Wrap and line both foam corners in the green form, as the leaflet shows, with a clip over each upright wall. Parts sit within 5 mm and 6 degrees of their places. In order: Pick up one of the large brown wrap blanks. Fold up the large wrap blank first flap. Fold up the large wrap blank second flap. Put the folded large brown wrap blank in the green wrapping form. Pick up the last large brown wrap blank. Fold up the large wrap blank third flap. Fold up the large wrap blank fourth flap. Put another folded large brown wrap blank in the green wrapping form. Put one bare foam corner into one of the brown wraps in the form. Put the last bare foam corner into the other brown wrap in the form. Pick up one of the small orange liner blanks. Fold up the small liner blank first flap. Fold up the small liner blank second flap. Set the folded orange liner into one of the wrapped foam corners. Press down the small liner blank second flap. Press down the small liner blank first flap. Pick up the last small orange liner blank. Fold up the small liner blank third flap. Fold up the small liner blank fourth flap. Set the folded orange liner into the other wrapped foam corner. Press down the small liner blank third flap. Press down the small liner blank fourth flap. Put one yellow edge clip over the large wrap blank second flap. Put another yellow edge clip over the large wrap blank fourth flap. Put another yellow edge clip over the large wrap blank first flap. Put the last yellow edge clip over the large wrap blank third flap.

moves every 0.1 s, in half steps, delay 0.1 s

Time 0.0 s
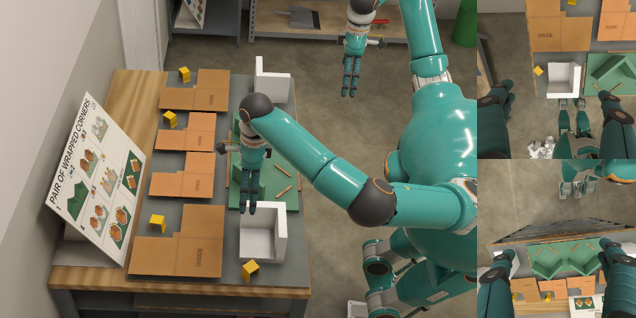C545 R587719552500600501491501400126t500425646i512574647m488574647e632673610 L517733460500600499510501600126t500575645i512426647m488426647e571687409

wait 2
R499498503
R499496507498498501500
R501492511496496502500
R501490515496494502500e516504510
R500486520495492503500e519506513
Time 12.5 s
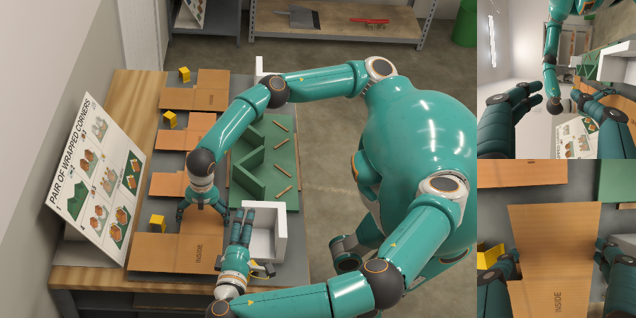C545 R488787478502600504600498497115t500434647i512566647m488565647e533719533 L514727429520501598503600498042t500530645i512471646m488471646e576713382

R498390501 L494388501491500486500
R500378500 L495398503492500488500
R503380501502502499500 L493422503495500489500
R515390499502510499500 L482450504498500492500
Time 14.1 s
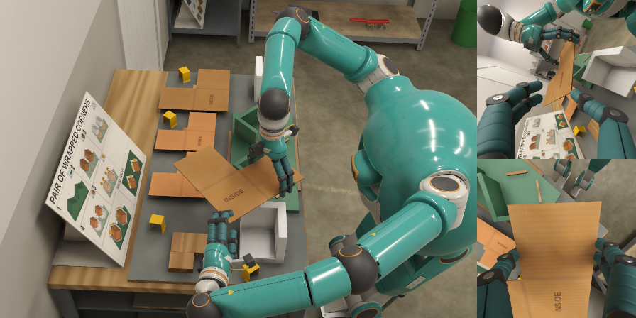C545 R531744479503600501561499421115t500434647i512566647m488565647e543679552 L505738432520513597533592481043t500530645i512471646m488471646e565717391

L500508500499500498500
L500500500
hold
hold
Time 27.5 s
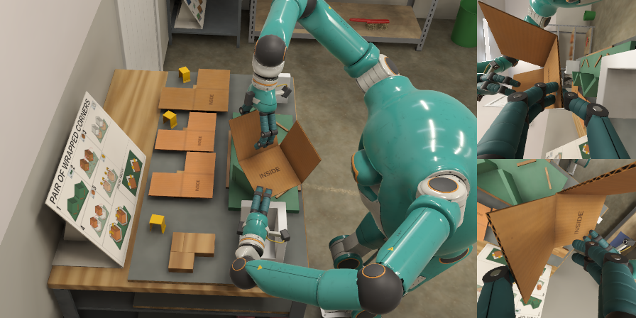C545 R521723490488598486554495416049t500466646i512532647m488532646e549672569 L528750467522499598500600501000t500508645i512496645m488493646e576717381

R539524437e507488441
R539532442
R533546449t500504500
R528554456
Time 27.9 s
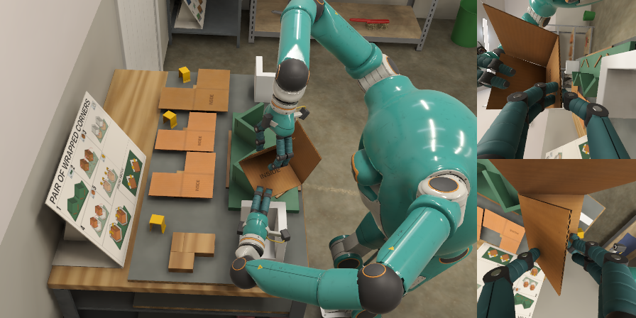C545 R530728475485598491553501415049t500466646i512532647m488532646e550669553 L528749467522500598500600500000t500508645i512495645m488493646e576717381

R519544469
R511530481
R507516492
R502504499
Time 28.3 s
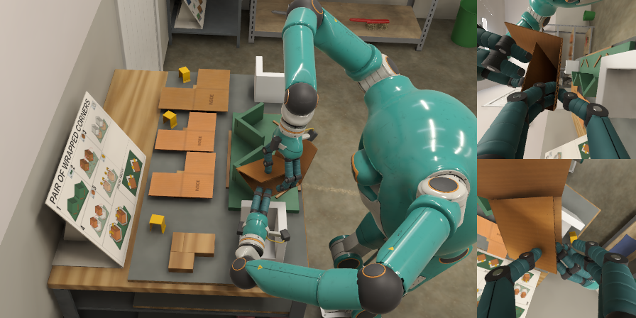C545 R534736470485598491553501415047t500468646i512532647m488532646e550671548 L528750467522500598500600500000t500507645i512494646m488493646e576717381

R494488507t500501499
R488472517t500500499
R480454532
R471446547t500499500
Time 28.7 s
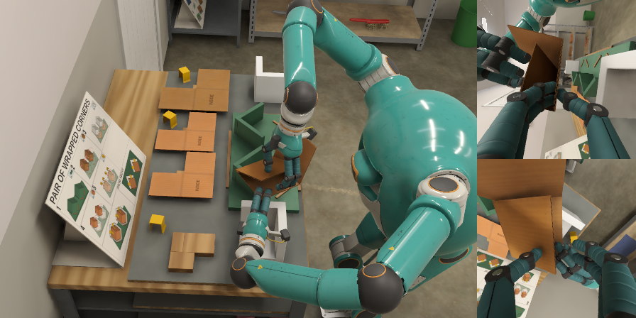C545 R533733472485598491553500415046t500469645i512532647m488532646e550670552 L528749467522500598500600500000t500507644i512494646m488493646e576717381

R465454565503500496500
R463468580506500490500t500499500
R462482589510500484500
R464490592513500481500t500499500 Lt500471481i500524486
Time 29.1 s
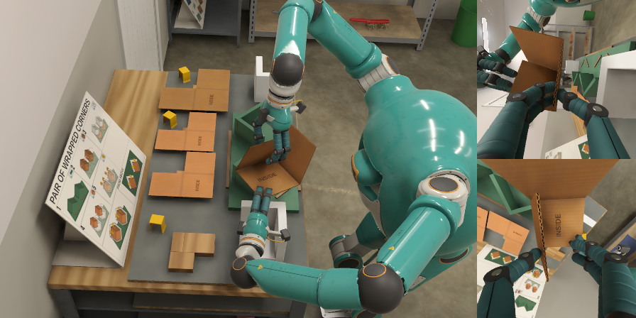C545 R526724485489599493553500415047t500468645i512532647m488532646e550670561 L528749467522500598500600500000t500507644i512494646m488493646e576716381

R474496572510500484500
R484498545506500490500
R494498520
R498498505
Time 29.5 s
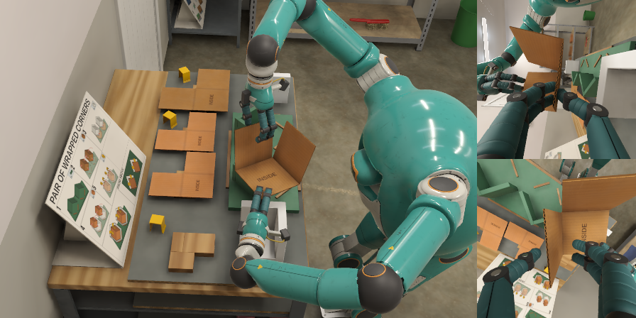C545 R521723500500600499553499415048t500467645i512532647m488532646e548673570 L528749467522500598500600500000t500507644i512494646m488493646e576717381

hold
hold
R502506504498500505500t500504500i500495499m500495500
R506512508495500509500i500495499
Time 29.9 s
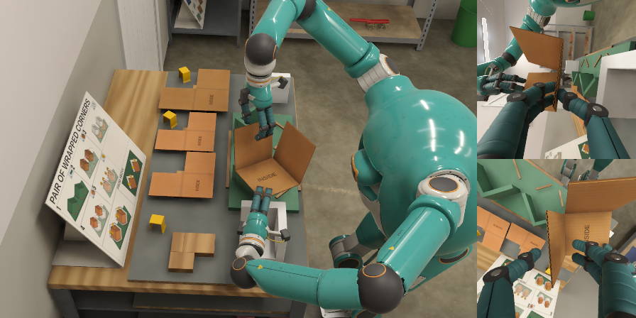C545 R520723501500600500553500415048t500467645i512532647m488532646e548673570 L528749467522500598500600500000t500507644i512494646m488493646e576716381

R507512510494500507500t500504500i500495500
R505508506496500506500t500504500i500496500m500496500
R504508505496500506500t500504500i500496500m500496500e510494515
R504508505496502506500t500504500i500496500m500496500
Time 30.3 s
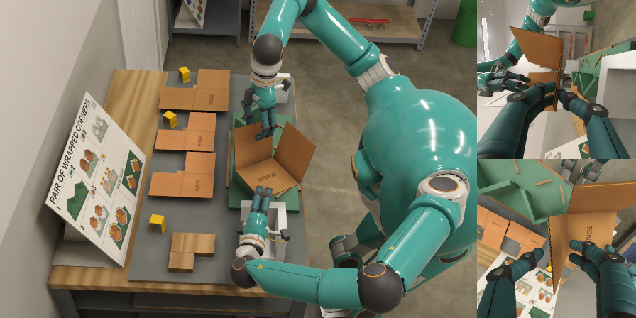C545 R522725503494600496553500415037t500472645i512527646m488526646e549673575 L528749467522500598500600500000t500507644i512494646m488493646e576717381

Rt500504500i500496500m500496500
Rt500504500i500496500m500496500
Rt500504500i500496500m500496500
Rt500504500i500496500m500496500
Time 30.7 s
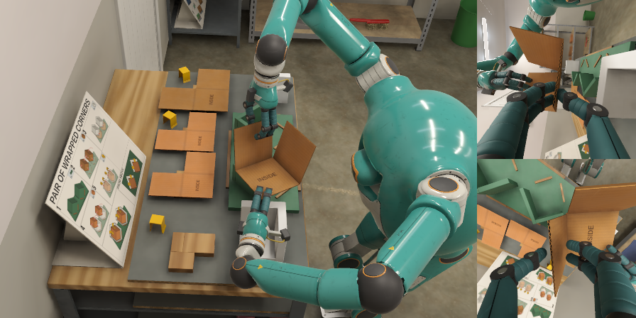C545 R522726503492600495553500415028t500477645i512522646m488522646e550672577 L528749467522500598500600500000t500507644i512494646m488493646e576717381

Rt500504500i500496500m500496500
Rt500504500i500496500m500496500
Rt500504500i500496500m500496500
Rt500504500i500496500m500496500
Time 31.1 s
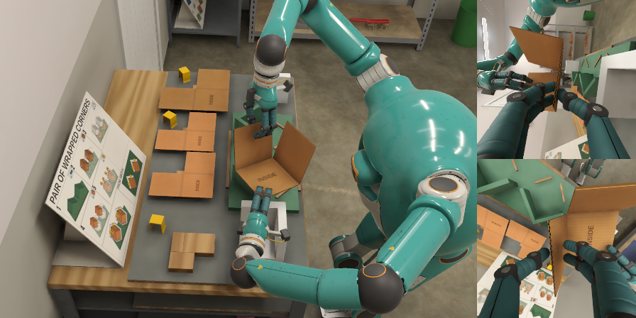C545 R522726503492600495553500415018t500482645i512517646m488517646e550672577 L528749467522500598500600500000t500507644i512494646m488493646e576717381

Rt500504500i500496500m500496500
Rt500504500i500496500m500496500
Rt500504500i500496500m500496500
Rt500504500i500496500m500496500
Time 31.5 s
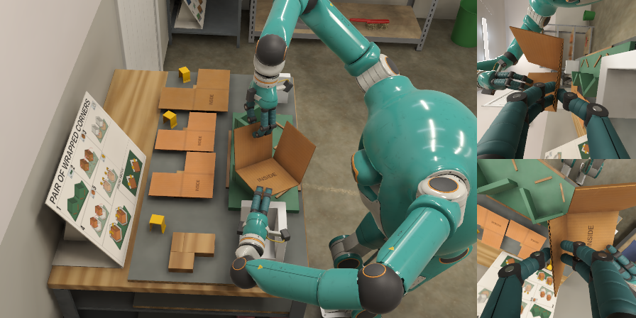C545 R522726503492600495553500415009t500487645i512513646m488512646e550672577 L528749467522500598500600500000t500507644i512494646m488493646e576717381

Rt500504500i500496500m500496500
Rt500504500i500496500m500496500
Rt500504500i500496500m500496500
Rt500499500i500495500m500501500
Rt500501500i500499500m500499500
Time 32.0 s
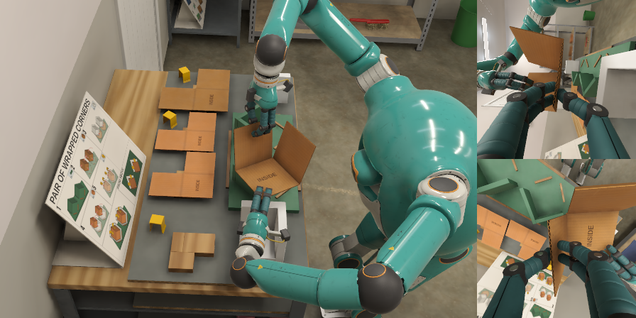C545 R522726503492600495553500415002t500490646i512509647m488509647e550672577 L528749467522500598500600500000t500507644i512494646m488493646e576717381

Rt500513494i500491496m500490496 Lm500526484
Rt500526485i500483490m500480490
Rt500532478i500476486m500475486
hold
hold
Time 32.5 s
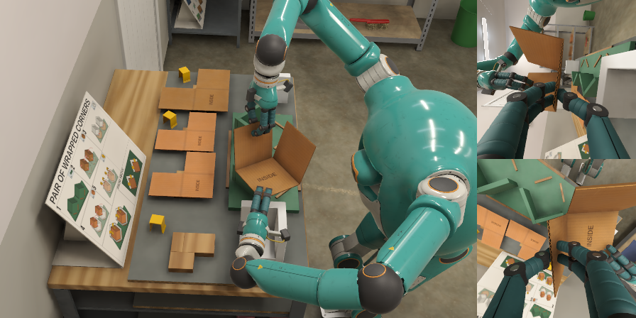C545 R522726503492600495553500415000t500492645i512507646m488507646e550672577 L528749467522500598500600500000t500507644i512494646m488493646e576717381

Rt500530480 L499500498t500484492i500513494m500514493
L499500494t500499500i500501500m500501500
Lt500502500i500499500m500499500
Lt500503500i500497500m500498500
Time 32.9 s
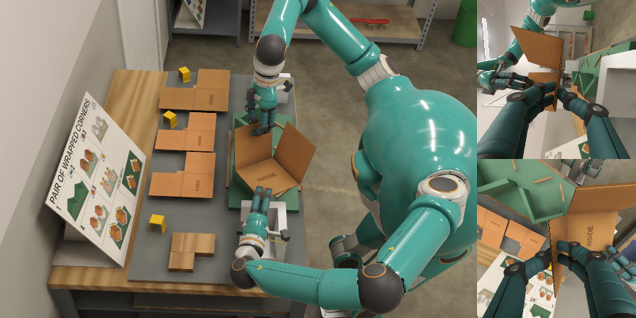C545 R522726503492600495553500415000t500493644i512507646m488507646e550672577 L527749466522500598500600500000t500508645i512493647m488491647e576717381

L499500498t500503499i500497499m500497499
L499500494t500507500i500492500m500492500
L496500482t500518500i500484500m500484500
R500498500500498500500 L492500464t500520500i500481500m500481500
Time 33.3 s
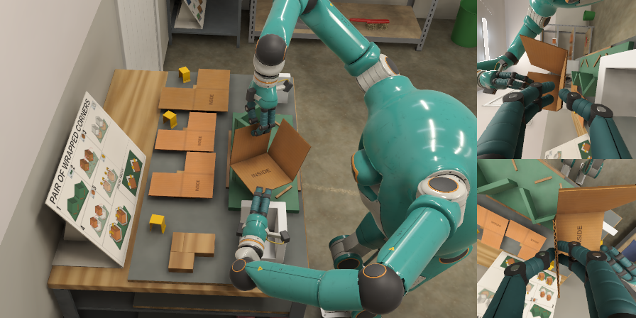C545 R522726503492600495553500415000t500494644i512507646m488507646e550672577 L527749465522500598500600500009t500514645i512488646m488487646e576717381

R502492504502490499500t500528482i500475486m500475486 L487500435t500515500i500485500
R505486506504478498500 L482500416
R510478513505462497500 L485500425
R516476519507448497500 L490500451
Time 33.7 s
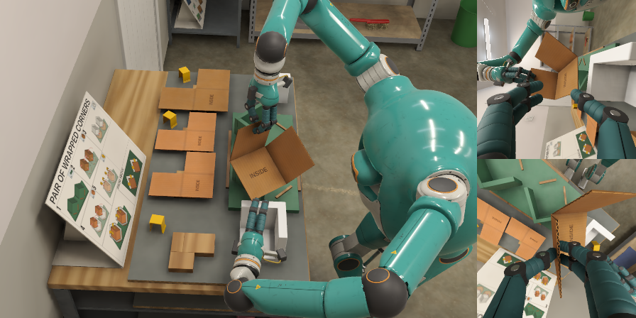C545 R523724504493600496563501422000t500494644i512507646m488507646e550672577 L524749451521500598500600500043t500531645i512471646m488471646e578718379

R519486526507442497500 L496500478
R520502528506442495500 Le495492504
R515522522506442493500 L500500500
R507538510506440493500
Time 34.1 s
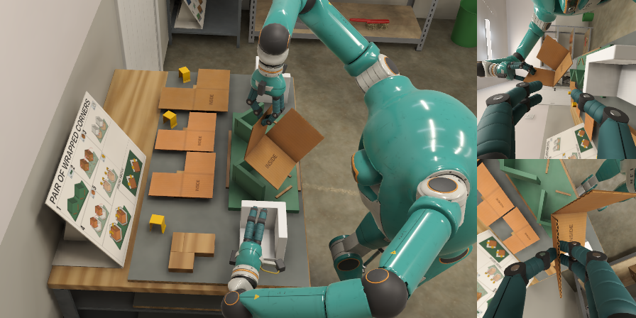C545 R527722510497600498590502456000t500494644i512507646m488507646e550674581 L523749446522500598500600500044t500531645i512471646m488470646e578718379

R502546504503440492500
R504546503503440492500e483526501
R504546505503440492500e485524501
R504546503501440493500
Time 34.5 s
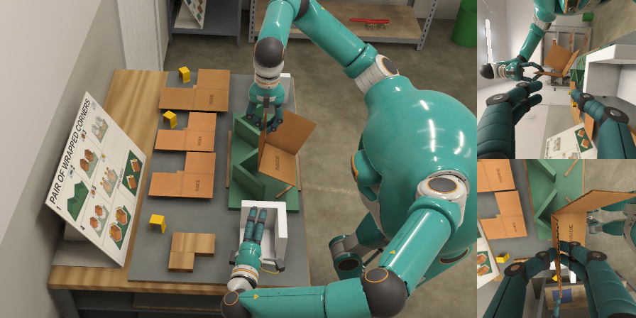C545 R528732511503600501600497500000t500494644i512507646m488507646e546680582 L523750446522500598500600500044t500531645i512471646m488470646e578718379

R501546502501440493500
R502548504503440492500
R504546503503440492500
R504542503502442495500
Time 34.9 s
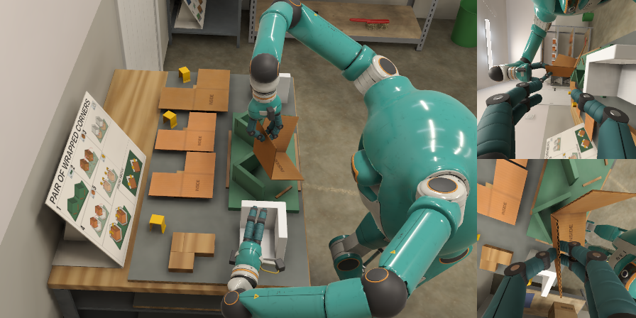C545 R528743512508600505589491544000t500494644i512507646m488507646e542687581 L523749446522500598500600500044t500531645i512471646m488470646e578718379

R502534504500456496500
R501524502500472496500t500527483i500475485m500474485
R500512500501486497500
hold
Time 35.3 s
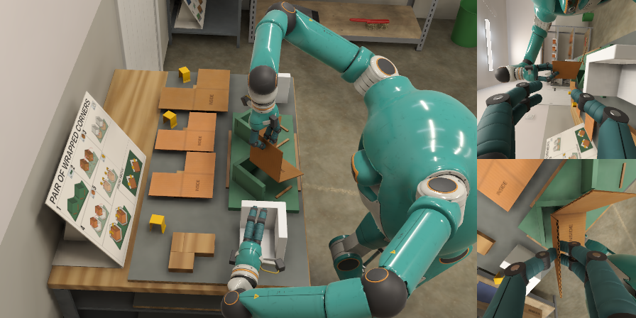C545 R529749513509599508572488568000t500494644i512507646m488507646e539692581 L523749446522500598500600500044t500531645i512471646m488470646e578718379

hold
R497504499501500502500
R491510500
R484520499502500504500e497502495
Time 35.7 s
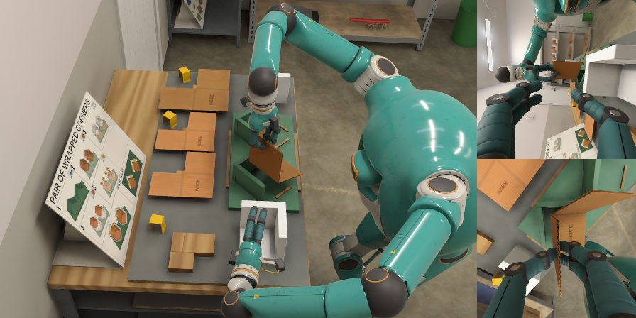C545 R528750512508599509572488568000t500494644i512507646m488507646e538693580 L523749446522500598500600500044t500531645i512471646m488470646e578718379

R479526499500498504500
R482524500494496510500
R487522502490496516500
R491520504486494518500
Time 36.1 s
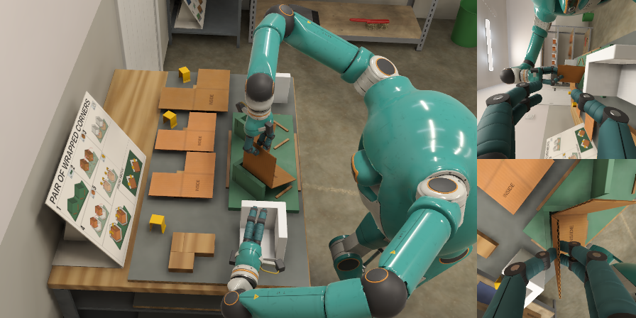C545 R524755512503600506571493570000t500494644i512507646m488507646e538694580 L523750446522500598500600500044t500531645i512471646m488470646e578718379

R495524504486494518500
R497528504489494514500
R498530501494496510500
R498532501496498506500
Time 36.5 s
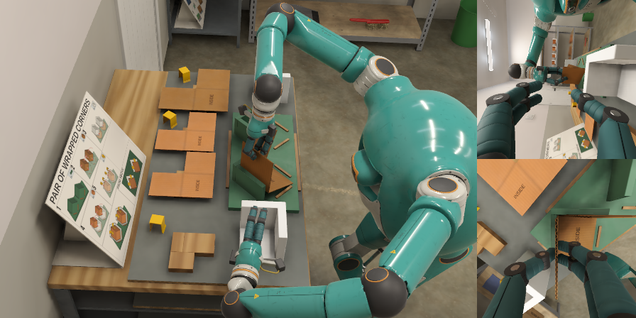C545 R523761513492600498568507573000t500493644i512508646m488506646e539696587 L523749446522500598500600500044t500531645i512471646m488470646e578718379

R500534500497500504500
R500534500497500504500i500474484m500476486
R500534500
R500528500
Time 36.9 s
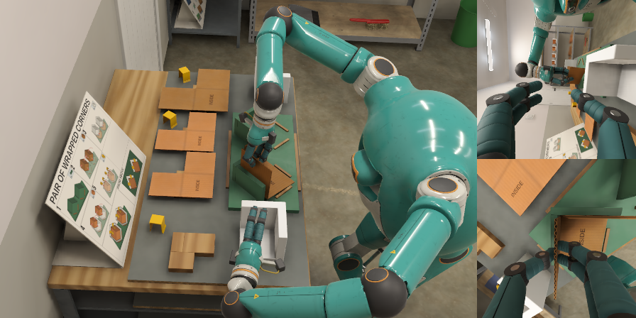C545 R523768513489599496568510573000t500493644i512508646m488506646e538700588 L523749446522500598500600500044t500531645i512471646m488470646e578718379

R500518500
R500510500
hold
hold
R500500500
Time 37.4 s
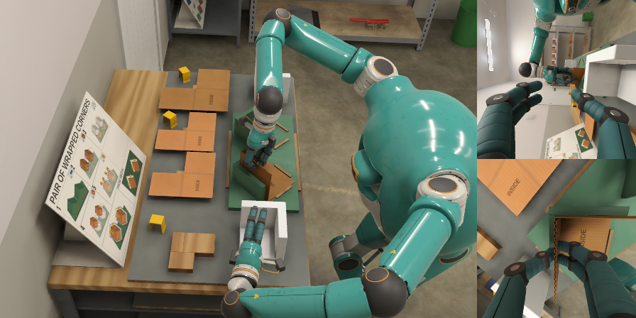C545 R523771513489599496568511573000t500493644i512507646m488506645e538702588 L523749446522500598500600500044t500531645i512471646m488470646e578718379

hold
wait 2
R498502501504502494500t500524486i500477487m500480489
R497504499507506488500t500511495i500490495m500491496
R497504499507506488500t500499500i500501500m500501500
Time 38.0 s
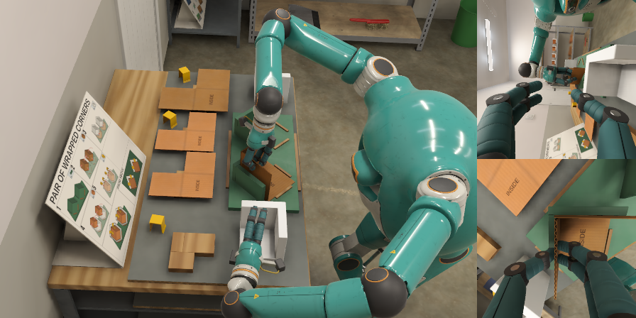C545 R523771513491600497569509572000t500493644i512507646m488506645e537702588 L523749446522500598500600500044t500531645i512471646m488470646e578718379

R500504500506504488500t500498500i500502500m500502500
R500504500506504490500t500497500i500503500m500502500
R500502500506504490500t500496500i500504500m500503500
R500500500505504491500t500489500i500511500m500511500
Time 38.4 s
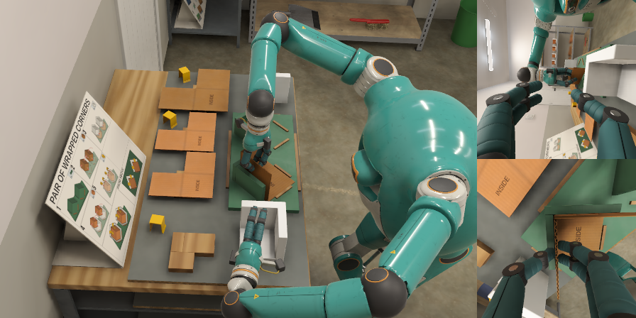C545 R523771513499600502572499570002t500490645i512509646m488509646e536702584 L523749446522500598500600500044t500531645i512471646m488470646e578718379

R498498501504504494500t500480500i500518500m500519500
R498486501t500475501i500524501m500526501
R500472500t500472501i500528501m500529501
R498452505500502500500t500472500i500529500m500530500
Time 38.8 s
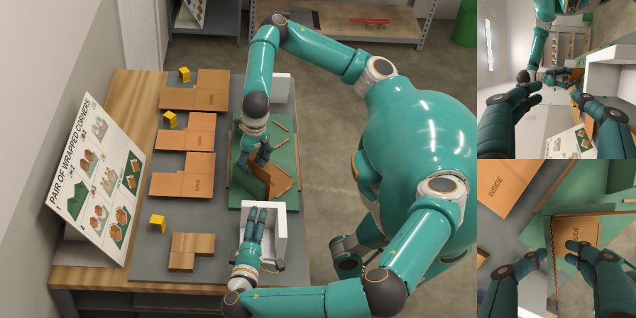C545 R523770513504600505573493568035t500473645i512525646m488524646e535702582 L523749446522500598500600500044t500531645i512471646m488470646e578718379

R496442515t500472500i500530500m500529500
R488446541500506500500t500471499i500529499m500529499
R483460568500512500500t500476499i500524499m500523499
R477474591501516502500t500485499i500514499m500514499e539486572
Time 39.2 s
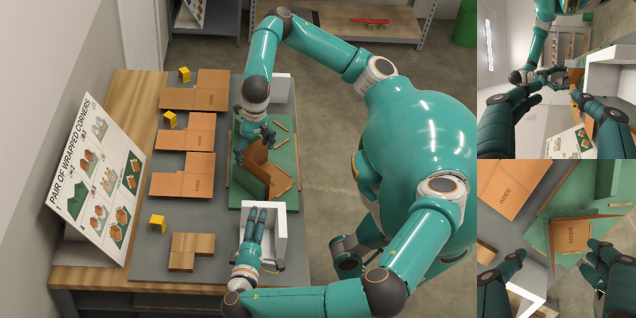C545 R522759517504600505575494566103t500439646i512560648m488559647e538698586 L523749446522500598500600500044t500531645i512471646m488470646e578718379

R474484603501518502500t500493500
R474492608501518502500t500498500m500502500
R472500609503518501500t500500501
R472500609503518501500t500501500
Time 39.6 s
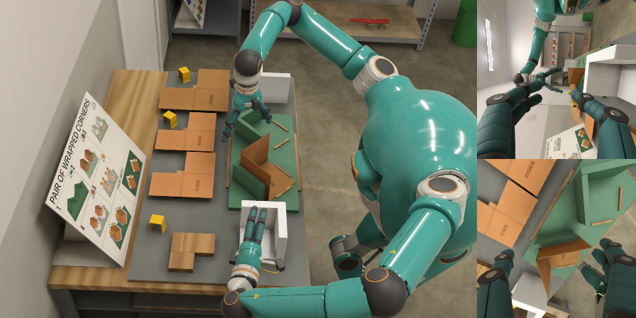C545 R516755539504600504583495556126t500424645i512574647m488574646e547697603 L523749446522500598500600500044t500531645i512471646m488470646e578718379

R473502610501518502500
R473500610501518502500
R472500609503518501500
R472500609503518501500e541504536
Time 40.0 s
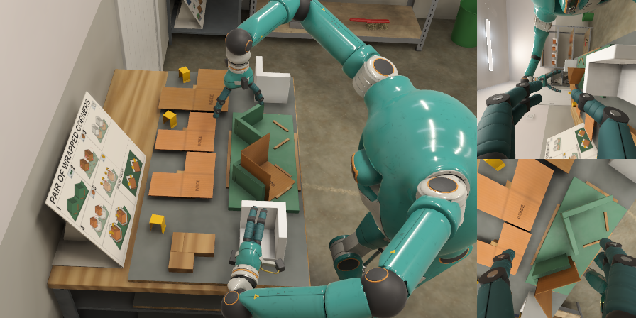C545 R510755563503600504590495544126t500425645i512574647m488574646e557700616 L523749446522500598500600500044t500531645i512471646m488470646e578718379

R474500608501518502500e539502530
R474498608501518502500e533508527
R472500609501518502500e525506519
R472502609501520502500
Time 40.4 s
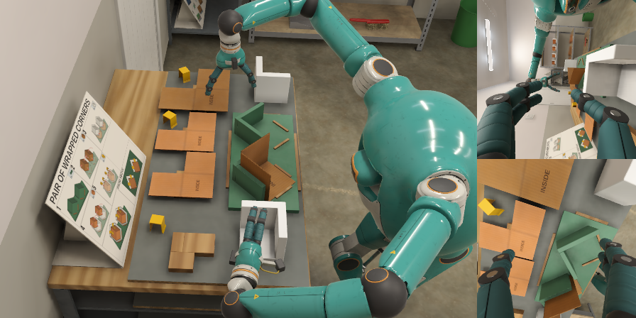C545 R504755587503600504595496531126t500425645i512574647m488574646e566702623 L523749446522500598500600500044t500531645i512471646m488470646e578718379

R472500609501520502500
R472500609503518501500
R474502608503518501500
R473512606502518504500
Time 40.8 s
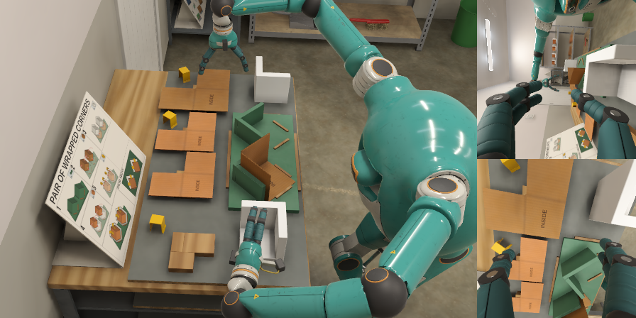C545 R498755611503600503598496517126t500425645i512574647m488574646e568703626 L523749446522500598500600500044t500531645i512471646m488470646e578718379

R473528601502516504500
R478552588503514501500
R481572576503512501500
R484582561501510502500
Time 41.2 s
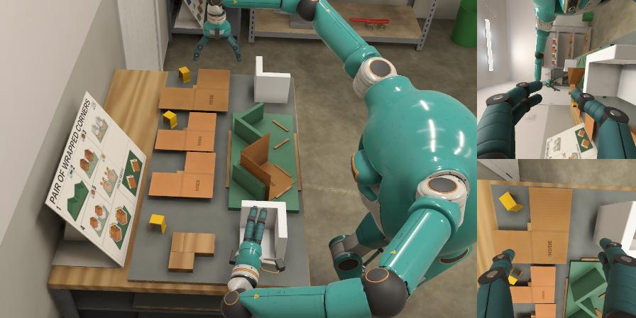C545 R493761632503600503600497504126t500425645i512574647m488574646e565707625 L523749446522500598500600500044t500531645i512471646m488470646e578718379

R487580548501508502500
R491558533501506502500e485518492
R495534518
R497516508
